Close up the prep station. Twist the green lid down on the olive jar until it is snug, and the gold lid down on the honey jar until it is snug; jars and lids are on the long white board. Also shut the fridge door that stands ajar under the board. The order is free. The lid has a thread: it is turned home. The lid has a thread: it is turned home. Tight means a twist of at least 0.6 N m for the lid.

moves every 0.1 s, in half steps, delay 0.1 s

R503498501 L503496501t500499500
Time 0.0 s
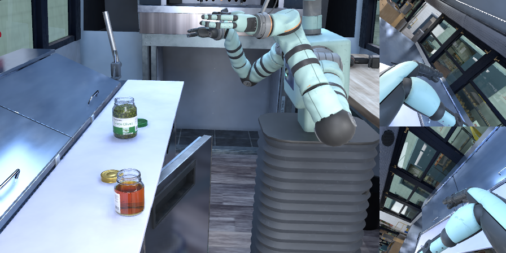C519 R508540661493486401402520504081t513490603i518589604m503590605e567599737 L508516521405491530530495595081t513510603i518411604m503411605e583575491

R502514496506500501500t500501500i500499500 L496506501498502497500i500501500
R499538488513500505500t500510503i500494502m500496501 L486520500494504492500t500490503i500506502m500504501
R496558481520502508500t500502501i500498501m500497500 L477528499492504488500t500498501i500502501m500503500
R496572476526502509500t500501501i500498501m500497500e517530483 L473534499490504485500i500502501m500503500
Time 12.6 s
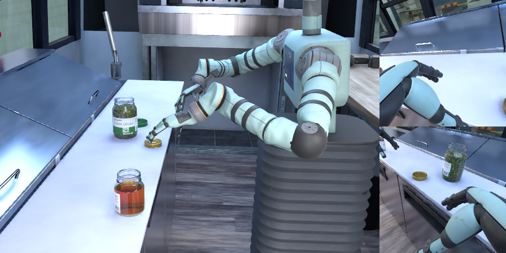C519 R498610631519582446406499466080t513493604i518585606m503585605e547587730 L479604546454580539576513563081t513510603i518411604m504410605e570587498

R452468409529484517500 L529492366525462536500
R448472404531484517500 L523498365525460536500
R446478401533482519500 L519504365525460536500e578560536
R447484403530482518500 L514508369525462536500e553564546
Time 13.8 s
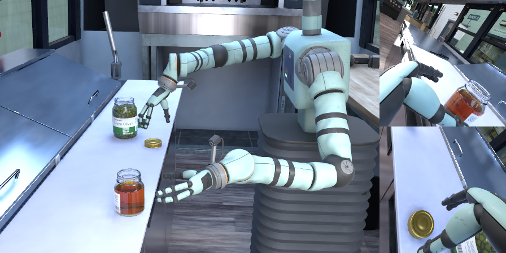C519 R470606582501600501423501437080t513493604i518585606m503585605e522564663 L482608474402516509509500600081t513510603i518411604m504410605e597614515

hold
hold
hold
L503498501
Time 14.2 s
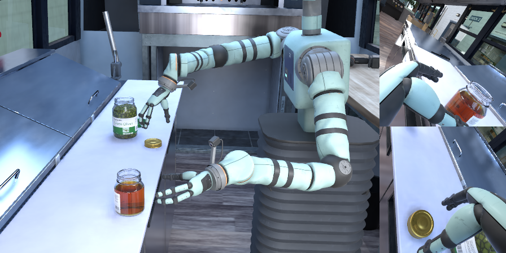C519 R470606583500600500422500437080t513493604i518585606m503585605e522564664 L482608474401514508508500600081t513510603i518411604m504410605e596615516

hold
hold
R502496503
hold
hold
L501496502
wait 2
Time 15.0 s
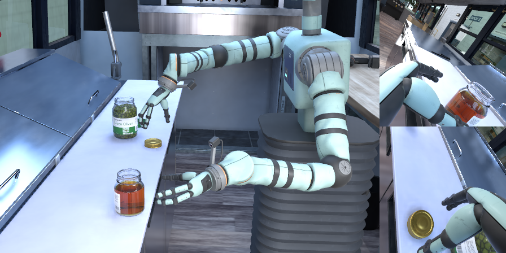C519 R470606583500600500422500437080t513493604i518585606m503585605e522564664 L482608474401515508508500600081t513510603i518411604m504410605e596615516

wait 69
R496514498 L485498503
R491534494 L466502504
R490546492501498502500 L453504503
R490550492t500504500m500497500 L446504503t500498501i500502501m500502500
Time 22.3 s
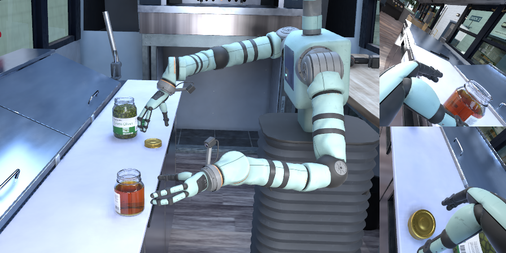C519 R469610582500600500422500437080t513493604i518585606m503585605e523566661 L478608474401514508508500600081t513510603i518411604m504410605e592615517

R495544496i500497500m500496500 L445504504e440496508
R503530501498500501500 L449504504498500501500e442494508
R504516502i500497499e502498496 L459502504e451496510
R504506502e499490496 L470500506e462496509
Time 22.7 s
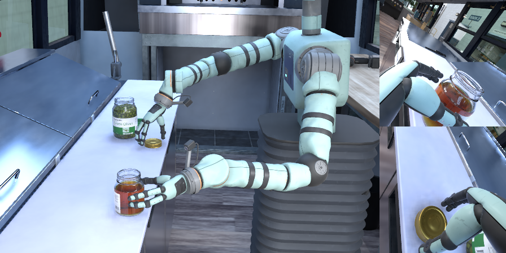C519 R467620580500600500423500436073t513497604i518582606m503582605e526570657 L465611474401514508508500600081t513509604i518412605m504412605e579615519

R502498503 L485496503
L497496502
R504496502
Rt500504500i500496500m500497500 Lt500497500i500503500m500503500
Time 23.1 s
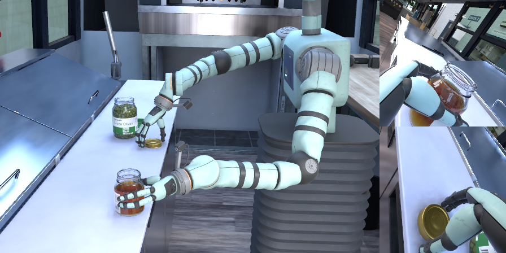C519 R467621580500600500423500436072t513497604i518581605m503582605e525569657 L461611474401514508508500600081t513509604i518412605m504412605e575614520

Rt500506500i500493500m500495500 Lt500495500i500505500m500506500
Rt500506500i500493500m500495500 Lt500494500i500505500
Rt500506500i500493500m500495500 Lt499494500i500505500m500506500
Rt500506500i500494500m500495500 Lt499494500i500506500m500506500
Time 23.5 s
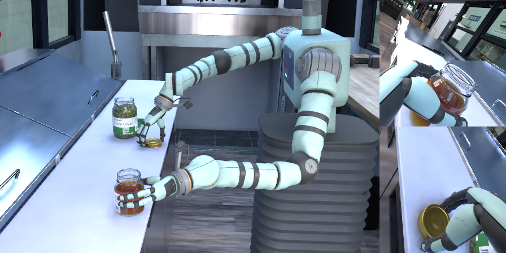C519 R467621580500600500423500436060t513503604i518574605m503577605e525569657 L461611474401514508508500600073t513503604i518418605m504417605e575614520

Rt500506500i500494500m500495500 Li500506500m500506500
Rt500501500i500499500m500495500 Lt500499500i500506500m500505500
Rm500495500 Li500501500m500505500
Rm500495500 Lt500492500i500504500m500502500
Rt500508500i500495500m500499500 Lt501477500i500512500m500505500
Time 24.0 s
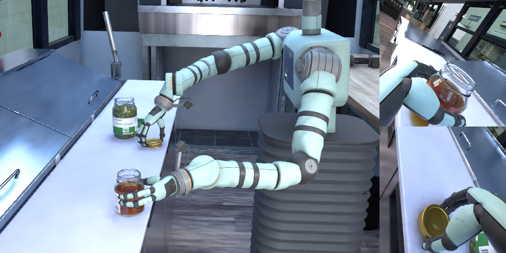C519 R467621580500600500423500436055t513504604i518572605m503571605e525569657 L461611474401514508508500600064t513501604i518424605m504424605e575614520

Rt501522498i500487499m500496499 Lt502465496i499520499m500509499
Rt502534494i499479497m500491498 Lt502463494i499524498m500512499
Rt503536492i499477496m500489497 Lt502464493i499526497m500514498
Rt503536492i499475496m501487498
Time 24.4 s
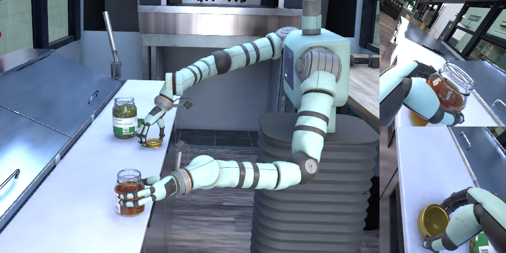C519 R467621580500600500423500436052t512507604i518571605m503570605e525569657 L461611475401514508508500600058t513495604i518425605m504424605e575614520

hold
hold
hold
hold
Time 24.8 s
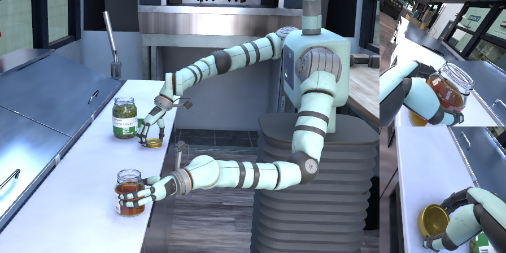C519 R467621580500600500423500436051t512507604i518571605m504569605e525569657 L461611474401514508508500600058t513495604i517425605m504424605e575614520

hold
hold
R505496504
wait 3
R502484503 L503486505
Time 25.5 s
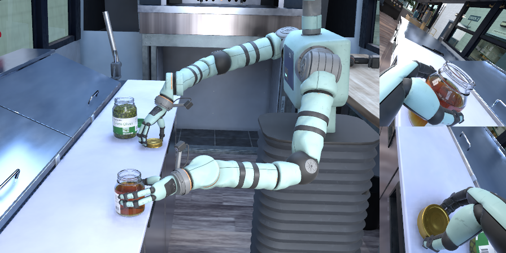C519 R467621581500600500423500436051t512507604i518571605m504569605e525569658 L461611474401514508508500600058t513495604i517425605m504424605e575614520

R505470507500498500500 L505480514500502500500
R507458514500492500500 L507478534501508502500
R509450520500486500500 L512480552500512500500
R510452525500482500500 L514484566498516501500
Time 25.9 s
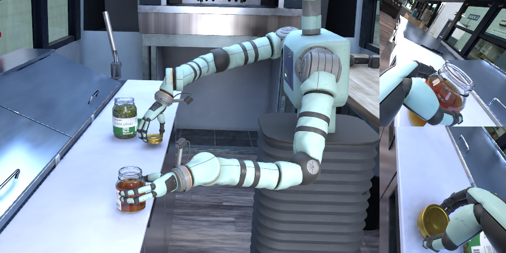C519 R467616581500600500425500434051t512506604i518571605m504569605e524567661 L461609478402514511511500599058t511495604i517425605m503424605e576615519

R510458529500480500500t504537491m500488497 L514490573498518501500e527504496
R509460530500478500500 L513494579500518500500e527502496
R507460531500476500500 L512494581500520500500e523502498
R508460533500474500500 L513494589500522500500e522504500
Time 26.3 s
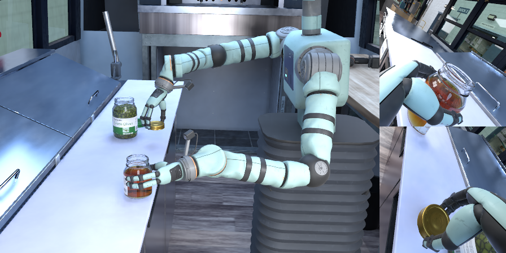C519 R469607587499600500436500424051t513507604i518571605m503569605e521564669 L464608493404514522523500597058t511495604i517425605m503424605e583616519

R508462536500474500500 L513494596500522500500e519504499
R507462539499472498500 L513494600500524500500e516502501
R507462539499472498500 L512494601500526500500e511502502
R506466537500472500500 L511494604500526500500e506502501
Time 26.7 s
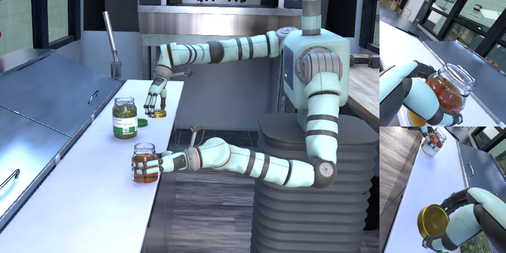C519 R470599594499600500453500412051t513507604i518571605m503569605e520562677 L466608514409514538538500592058t511495604i517425605m503424605e588617520

R505470538500470500500 L511496607500526500500e501500502
R503470539500470500500 L509494611501526502500e494500502
R503474537502472499500 L509494611501528502500t506465494
R503478537502474499500 L509496611498528501500
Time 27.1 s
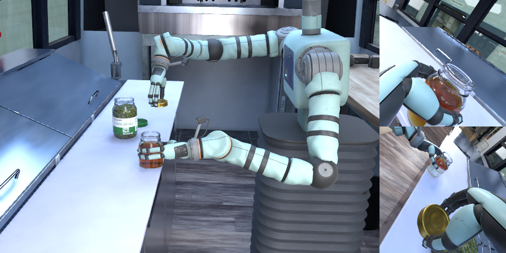C519 R470592603499600500474499403051t513507604i518571605m503569605e520561682 L468608538417514554555500584058t511495604i517425605m503424605e589618522

R501480536500474500500 L506494610498526501500
R501484536500474500500 L504494611500526500500e469500507
R501486533500474500500 L503494610500526500500
R502488530500476500500 L503494607500526500500
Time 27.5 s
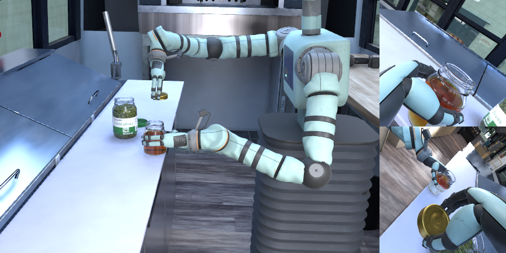C519 R470588610499600500494500400051t513507604i518571605m503569605e520560684 L470608563429514569570500571058t512495604i517425605m503424605e585620524

R500492529502480499500 L502496605500526500500
R500494524502482499500 L499494600500526500500
R500494522500484500500 L499494598500524500500e449492511
R501496516500490500500 L499494593500522500500
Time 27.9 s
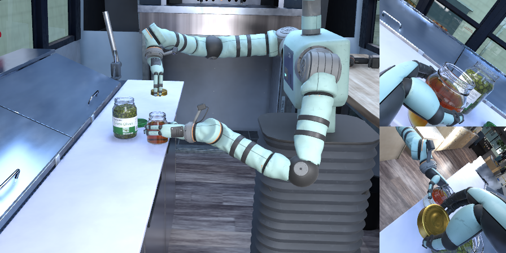C519 R469587616500600500511500401051t513507604i518571605m503569605e520559684 L470608586444514582582500557058t513495604i517425605m503424605e576621528

R502498510500496500500 L498494589498520501500
R503502505501498502500 L498494582498520501500
R504508502 L498496574499518498500
R504514502 L498498567499516498500
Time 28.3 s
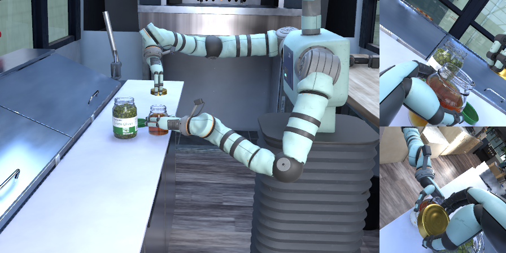C519 R469587618499600500516500401051t513507604i518571605m503569605e520559684 L470608606457514589590500543058t513495604i517425605m503424605e567620533

R504516502 L498502560500514500500
R503516501 L498506540500510500500t503465493
R504514499 L502506520
R506508501 L503504508498502501500
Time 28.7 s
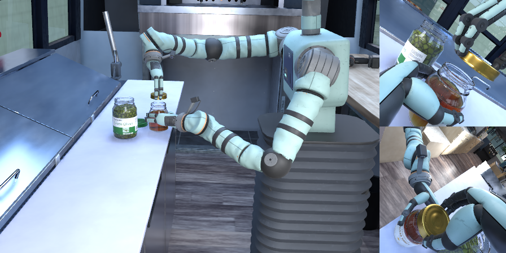C519 R469591618499600500516500401051t513507604i518571605m503569605e520561684 L469610618466514593594500534058t513495604i517425605m503424605e561619538

R504504502 L502502503
hold
hold
hold
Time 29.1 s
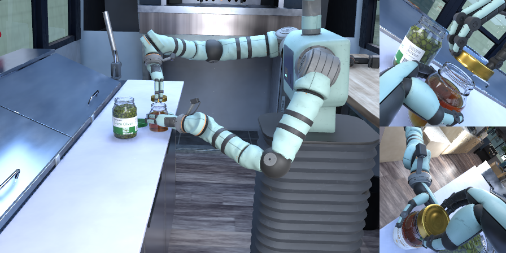C519 R469593618499600500516500401051t513507604i518571605m503569605e520562684 L469611619467514593594501533058t513495604i517425605m503424605e560619539

L500498500
hold
R503500501
R503504498
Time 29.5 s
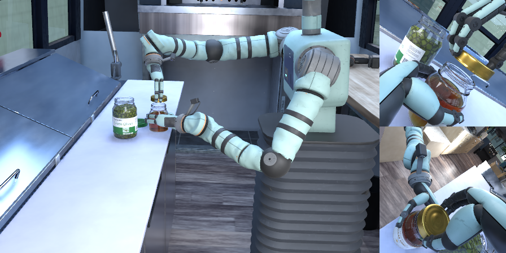C519 R469593618499600500516500401051t513507604i518571605m503569605e520562684 L469611619467514593594501533058t513495604i517425605m504424605e560619538

R502508496
R502508496
R503508498
R502508499
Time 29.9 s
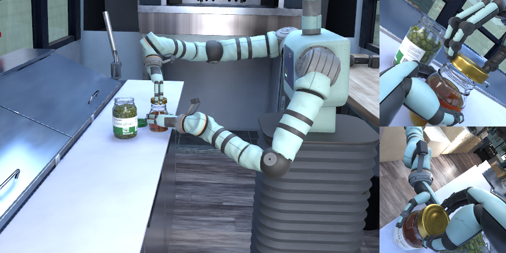C519 R469595617499600500516500401051t513507604i518571605m503569605e520563683 L469611619467514593594501533058t513495604i517425605m504424605e560619538

R503510501
R503510501
R501510502
R503508501
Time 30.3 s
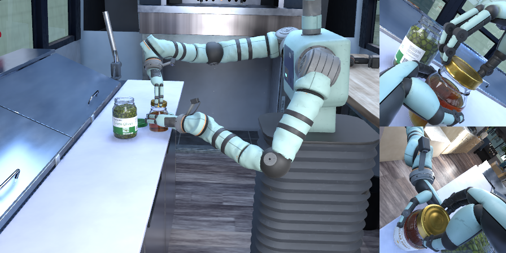C519 R469598617499600500516500401051t513507604i518571605m503569605e520565683 L469611619467514593594501533058t513495604i518425605m504424605e560619538

R503504501
Rt502537491
hold
Lt501465494i500526497
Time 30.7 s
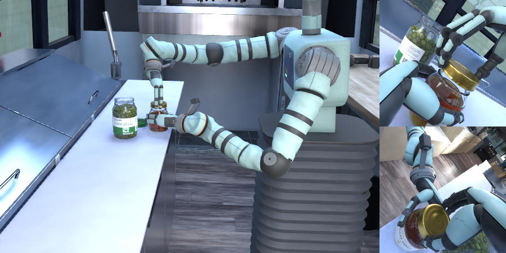C519 R469599617499600500516500401051t513507604i518571605m503569605e520565682 L469611619467514593594501533058t513495604i518425605m504424605e560619539

R503502501
R503502501500512500500 L502498499502498499500
R503502501500534500500 L503498501500494500500
R502502503502554499500 L503498501500492500500e510512518
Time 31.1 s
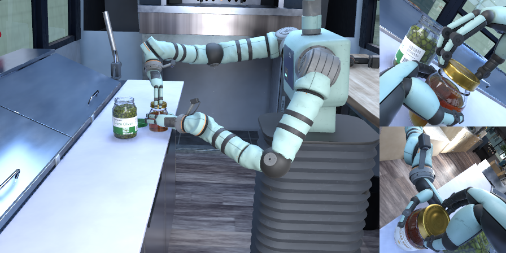C519 R469599617499600500512500401051t511507604i518571605m503569605e521566684 L469611619466514593594500534058t513495604i518425605m504424605e561619539

R502502503500568500500 L503498501500488500500e514514524
R501502502500578500500 L503496501500486500500
R501502504500586500500 L503496501500484500500
R502502503500592500500t506536491m501488498 L504498499500482500500
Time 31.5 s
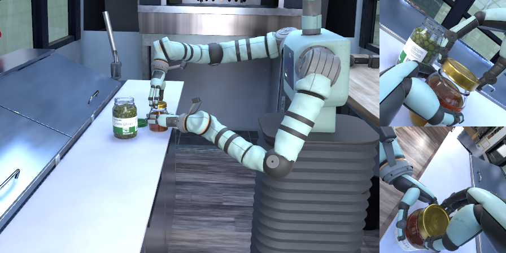C519 R469599617500600501464500407051t511507604i518570605m503569605e522567694 L469611619459514590591500541058t513495604i518425605m504424605e564622544

R503502505500596500500 L504498499499482503500
R503502505500598500500 L503498501499482503500
R502502503501598497500 L503498501500480500500e521514548
R502500503502598499500 L503498501500482500500
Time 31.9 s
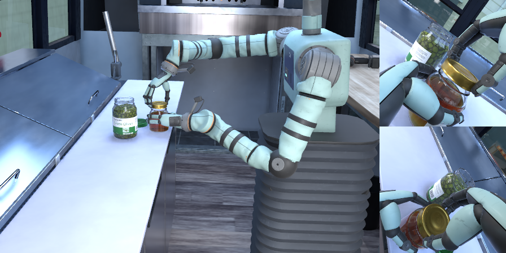C519 R469599618500600500412500453051t512507604i518571605m504569605e521561696 L469611619448514584585500553058t513496604i518425605m504424605e570627554

R501500502500596500500 L501498502500482500500e515508539
R503500501500590500500e494466431 L502498499500482500500
R503500501502582499500 L502498499500484500500e513502530
R503500501502572499500 L503498498498486501500
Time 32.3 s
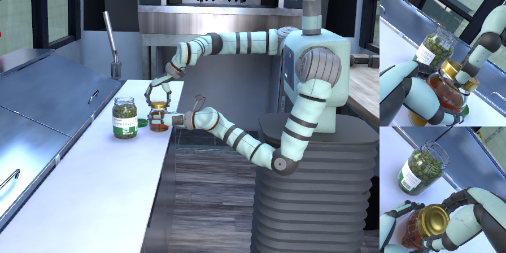C519 R470599619501600499403501522051t512507604i518570605m504569605e519554684 L469611619437514577577500563058t513496604i519425605m504424605e574629563

R503500501502564499500 L504498499498488501500e505502518
R503500501502546499500t502519498i499488499m500494499 L503496501500492500500
Rt500501500i500501500m500500501 L502496499
R501500502500504500500t500499500m500501500
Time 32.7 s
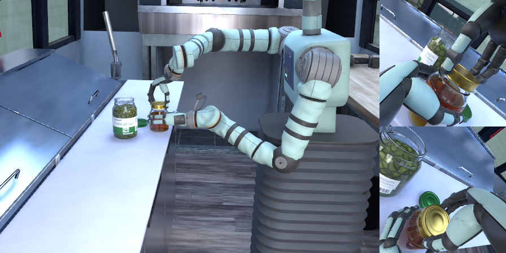C519 R470599619501600500423501563051t512506604i518570605m504569605e520549671 L469611619431514571572500570058t513496604i519425605m504424605e575629567

Rt501499500i500502500m500502500
Rt501499500i500502500m500502500
Rt501499500i500503500m500503500
Rt500494500i500508500m500508500
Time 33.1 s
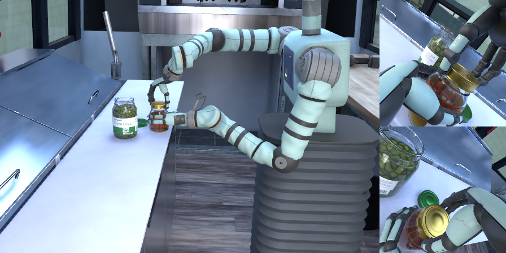C519 R470600619501600500424501565057t512503604i518572605m504571605e520549671 L469611619431514571572500570058t513496604i518425605m504424605e575629567

R503496501t500489500i500510501m500512500
Rt500492500i499508500
Rt500498500i499503500
R501496502500486500500 Lt503464494
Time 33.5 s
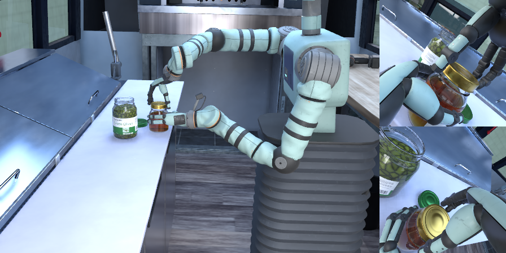C519 R470600618501600500424501565077t512493604i518584606m503582606e520549671 L469611619431514571572500570058t512496604i518425605m504424605e575629567

R501496502500460500500t500502500i500501499 L503498501
R502498503500438500500
R501498504498422501500
R499498503497408499500
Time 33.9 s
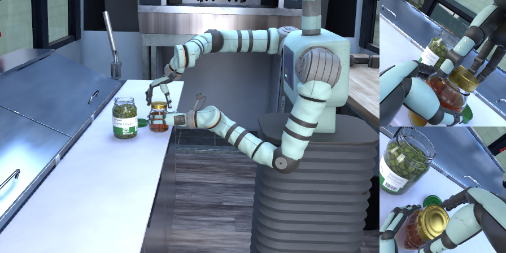C519 R470600618501600501409501542074t512495604i517580607m503583606e519552678 L469611619431514571572500570058t513496604i519425605m504424605e575629567

R500496500499398498500
R500496500498392501500
R500498500498390501500
R500498500497390499500
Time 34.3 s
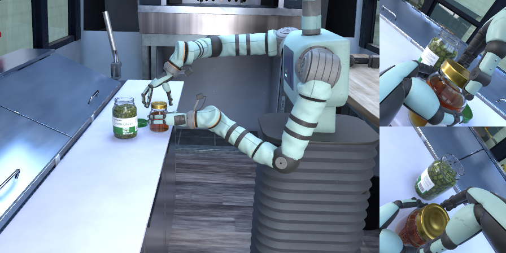C519 R469600618501600501406501467074t512495604i517580607m503583606e521560694 L469611619431514571572500570058t513496604i519425605m504424605e575629567

R500496500497390499500
R501496497497396499500
R502496496497404499500
R503496498498414501500i500504498
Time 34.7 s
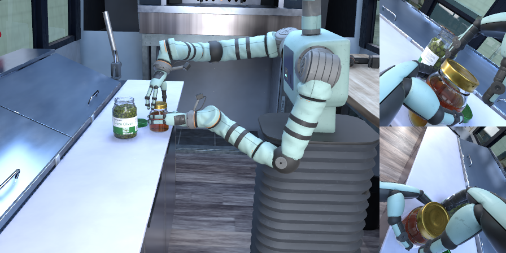C519 R469599618501600501460501408074t512495604i517580607m503583606e522565696 L469611619431514571572500570058t513496604i519425605m504424605e575629567

R503496498498426501500i500503498
R504498499498448501500i500503498
R504498499499476503500i500503498
hold
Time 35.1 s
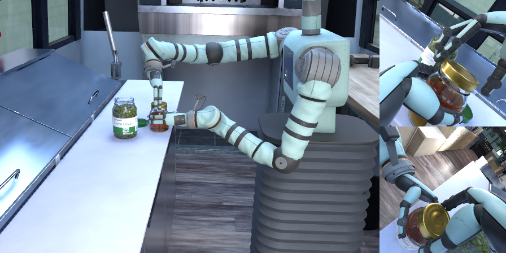C519 R469599618501600499514499401074t512495604i517579607m503583606e520565684 L469611619431514571572500570058t513496604i519425605m504424605e575629567

hold
hold
R504498502t500504500m500496500
Rt500506500
